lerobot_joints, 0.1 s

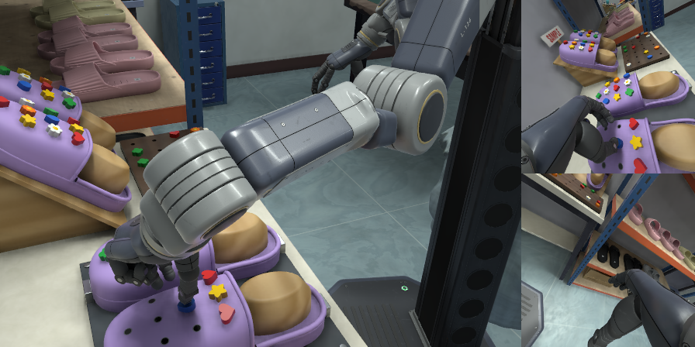R joints 85 -39 16 122 47 -91 -101, 137 -289 11, 1 0 -100, 100 0 1, 96, tips 15 -12 123, 21 106 124, 4 106 125, -13 107 122, -28 104 102. L joints 45 57 -6 35 42 -100 -87, 508 467 101, -9 -9 -99, -63 78 -1, 26, tips 15 -28 123, 24 -69 126, 6 -69 125, -10 -40 66, -21 -39 59. Torso joints 631. Base. Camera 456 934 523, -9 -86 -51, -100 9 1
{"right_j1.pos": 85.5, "right_j2.pos": -39.1, "right_j3.pos": 16.3, "right_j4.pos": 121.8, "right_j5.pos": 46.9, "right_j6.pos": -90.8, "right_j7.pos": -101.0, "right_grip.pos": 100, "right_thumb_x.pos": 15.0, "right_thumb_y.pos": -12.0, "right_thumb_z.pos": 123.1, "right_index_x.pos": 21.1, "right_index_y.pos": 105.7, "right_index_z.pos": 124.2, "right_middle_x.pos": 4.0, "right_middle_y.pos": 106.3, "right_middle_z.pos": 125.3, "right_ring_x.pos": -12.5, "right_ring_y.pos": 106.7, "right_ring_z.pos": 121.6, "right_little_x.pos": -28.1, "right_little_y.pos": 104.4, "right_little_z.pos": 102.2, "left_j1.pos": 45.5, "left_j2.pos": 57.2, "left_j3.pos": -5.5, "left_j4.pos": 34.8, "left_j5.pos": 42.1, "left_j6.pos": -99.5, "left_j7.pos": -87.1, "left_grip.pos": 28, "left_thumb_x.pos": 15.4, "left_thumb_y.pos": -27.5, "left_thumb_z.pos": 122.7, "left_index_x.pos": 23.8, "left_index_y.pos": -69.0, "left_index_z.pos": 125.6, "left_middle_x.pos": 6.1, "left_middle_y.pos": -69.1, "left_middle_z.pos": 125.4, "left_ring_x.pos": -9.7, "left_ring_y.pos": -40.4, "left_ring_z.pos": 65.7, "left_little_x.pos": -21.0, "left_little_y.pos": -39.3, "left_little_z.pos": 59.4, "t1.pos": 630.6, "forward.pos": 0.0, "left.pos": 0.0, "turn_left.pos": 0.0}

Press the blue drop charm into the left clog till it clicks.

{"right_j1.pos": 85.5, "right_j2.pos": -39.5, "right_j3.pos": 16.0, "right_j4.pos": 122.5, "right_j5.pos": 46.7, "right_j6.pos": -90.7, "right_j7.pos": -100.7, "right_grip.pos": 100, "right_thumb_x.pos": 14.9, "right_thumb_y.pos": -12.0, "right_thumb_z.pos": 123.1, "right_index_x.pos": 21.1, "right_index_y.pos": 105.6, "right_index_z.pos": 124.2, "right_middle_x.pos": 3.9, "right_middle_y.pos": 106.3, "right_middle_z.pos": 125.3, "right_ring_x.pos": -12.6, "right_ring_y.pos": 106.7, "right_ring_z.pos": 121.6, "right_little_x.pos": -28.2, "right_little_y.pos": 104.3, "right_little_z.pos": 102.2, "left_j1.pos": 45.5, "left_j2.pos": 56.2, "left_j3.pos": -5.2, "left_j4.pos": 32.2, "left_j5.pos": 42.3, "left_j6.pos": -97.9, "left_j7.pos": -88.9, "left_grip.pos": 33, "left_thumb_x.pos": 15.1, "left_thumb_y.pos": -23.1, "left_thumb_z.pos": 124.8, "left_index_x.pos": 23.7, "left_index_y.pos": -68.8, "left_index_z.pos": 125.5, "left_middle_x.pos": 6.0, "left_middle_y.pos": -68.7, "left_middle_z.pos": 125.4, "left_ring_x.pos": -9.7, "left_ring_y.pos": -40.3, "left_ring_z.pos": 65.4, "left_little_x.pos": -21.6, "left_little_y.pos": -39.3, "left_little_z.pos": 58.9, "t1.pos": 628.8, "forward.pos": 0.0, "left.pos": 0.0, "turn_left.pos": 0.0}
